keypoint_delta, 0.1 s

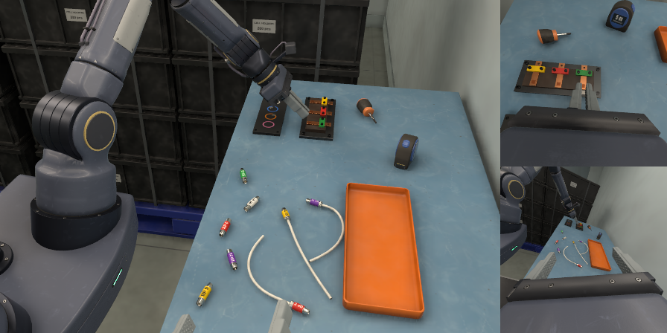R -22 455 326, 26 16 95, 89 -42 -17, 110. L 129 636 1076, 69 71 -12, -17 0 -99, 7. Camera 1488, 0 60 80, 100 1 0

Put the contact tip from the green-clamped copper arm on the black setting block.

R500500500500500500500500500 L496499500501501505500501496
